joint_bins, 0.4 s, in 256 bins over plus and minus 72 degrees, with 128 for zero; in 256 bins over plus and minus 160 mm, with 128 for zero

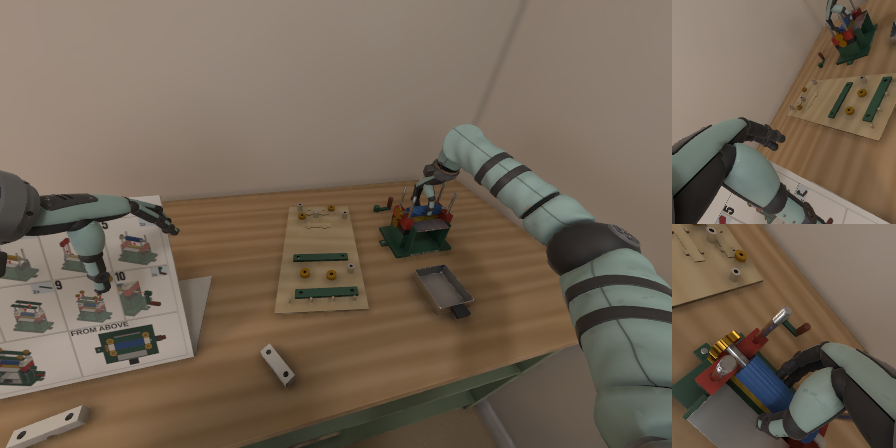R joints 75 64 -42 63 108 -104 44, 616 -403 113, -34 0 -94, 94 0 -34, 39, tips 12 14 104, 20 65 106, 5 65 106. L joints 77 79 -31 130 114 -94 70, 440 171 242, 7 -4 -100, -86 50 -8, 81, tips 13 11 103, 21 -89 104, 5 -90 105. Torso joints 203. Base. Camera 175 -23 475, 75 -22 -63, -24 -97 4

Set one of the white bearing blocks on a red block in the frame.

134 129 128 126 133 121 131 125 128 128 128 128 128 128 128 128 128 128 128 128 128 128 128 128 255 128 128 128 128 128 128 128 128 128 128 128 128 128
